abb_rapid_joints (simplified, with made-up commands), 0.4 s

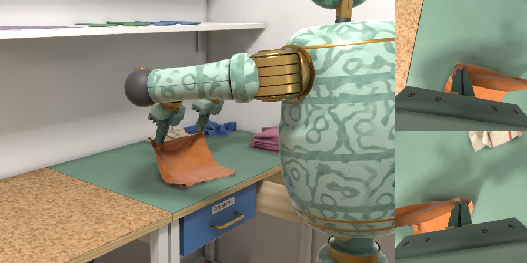R joints 90 9 -89 67 91 -86 75, 635 -19 925, 36 7 -93, 19 -98 0, 2. L joints 89 34 -89 92 90 -94 100, 597 177 925, 36 7 -93, 19 -98 0, 2. Torso joints 306. Base. Camera -603 995 1312, 75 -61 -24, -63 -78 0
T_ROB_R: MoveAbsJ [90.0,9.1,-88.7,66.9,90.7,-85.7,75.2], v10, fine, tool0;
T_ROB_R: g_MoveTo 2.3;
T_ROB_L: MoveAbsJ [89.1,34.0,-88.7,91.9,89.8,-94.1,99.9], v10, fine, tool0;
T_ROB_L: g_MoveTo 2.0;
Set_torso [305.8];
Set_base [0.0,0.0,0.0];

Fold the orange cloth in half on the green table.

T_ROB_R: MoveAbsJ [92.7,11.2,-88.4,73.0,92.5,-89.2,80.2], v80, fine, tool0;
T_ROB_R: g_MoveTo 3.9;
T_ROB_L: MoveAbsJ [91.4,35.8,-88.9,96.7,91.7,-97.3,103.4], v60, fine, tool0;
T_ROB_L: g_MoveTo 0.0;
Set_base [0.1,0.1,0.0];
